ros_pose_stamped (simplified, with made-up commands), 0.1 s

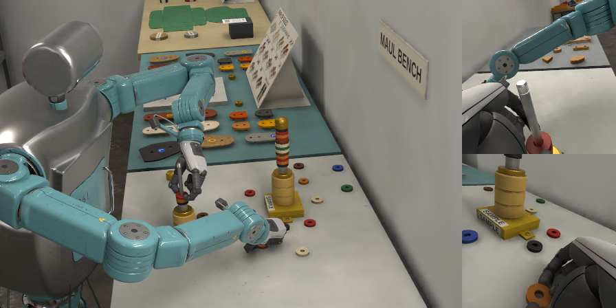R 559 65 -2, -32 38 -87, 75 67 2, 14, tips 17 26 107, 17 67 108, 6 43 74. L 375 34 132, -31 -39 -87, -77 63 -1, 16, tips 17 -24 107, 17 -66 108, 7 -45 64. Base. Camera 844 -1277 902, -23 87 -43, 97 23 -5
right_pose: {position: {x: 0.5591, y: 0.0645, z: -0.0023}, orientation: {x: -0.393, y: -0.883, z: -0.112, w: 0.232}}
right_gripper: {position: 0.0143}
right_thumb: {thumb_x: 0.0173, thumb_y: 0.0261, thumb_z: 0.1066}
right_index: {index_x: 0.0175, index_y: 0.0675, index_z: 0.1082}
right_middle: {middle_x: 0.0061, middle_y: 0.0434, middle_z: 0.0744}
left_pose: {position: {x: 0.3750, y: 0.0337, z: 0.1325}, orientation: {x: 0.412, y: -0.874, z: 0.116, w: 0.230}}
left_gripper: {position: 0.0160}
left_thumb: {thumb_x: 0.0173, thumb_y: -0.0244, thumb_z: 0.1066}
left_index: {index_x: 0.0173, index_y: -0.0658, index_z: 0.1084}
left_middle: {middle_x: 0.0066, middle_y: -0.0450, middle_z: 0.0636}
base: {forward: 0.0000, left: 0.0000, turn_left: 0.000}

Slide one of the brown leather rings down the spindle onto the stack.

right_pose: {position: {x: 0.5593, y: 0.0642, z: 0.0002}, orientation: {x: -0.393, y: -0.883, z: -0.112, w: 0.232}}
right_gripper: {position: 0.0149}
right_thumb: {thumb_x: 0.0174, thumb_y: 0.0257, thumb_z: 0.1060}
right_index: {index_x: 0.0175, index_y: 0.0655, index_z: 0.1067}
right_middle: {middle_x: 0.0061, middle_y: 0.0434, middle_z: 0.0745}
left_pose: {position: {x: 0.3790, y: 0.0391, z: 0.1330}, orientation: {x: 0.412, y: -0.874, z: 0.116, w: 0.230}}
left_gripper: {position: 0.0187}
left_thumb: {thumb_x: 0.0173, thumb_y: -0.0219, thumb_z: 0.1066}
left_index: {index_x: 0.0173, index_y: -0.0677, index_z: 0.1084}
